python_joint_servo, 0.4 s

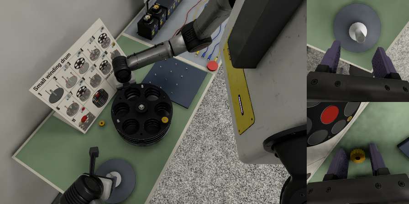R joints 3 23 -21 81 24 -77 -96, 389 -298 16, -1 0 -100, -93 -37 0, 42. L joints 20 32 -45 101 52 -83 123, 416 147 164, -6 -30 -95, -99 17 0, 62. Torso joints 562. Base. Camera 243 225 880, 1 -46 -89, -100 -1 -1
right.servo_j([0.057, 0.404, -0.371, 1.407, 0.413, -1.336, -1.677])
right.gripper.move(0.042)
left.servo_j([0.356, 0.550, -0.785, 1.756, 0.900, -1.448, 2.152])
left.gripper.move(0.062)
torso.move(0.562)
base.move(0.000, 0.000, 0.000)

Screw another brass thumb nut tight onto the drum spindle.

right.servo_j([0.055, 0.404, -0.371, 1.409, 0.413, -1.331, -1.677])
right.gripper.move(0.002)
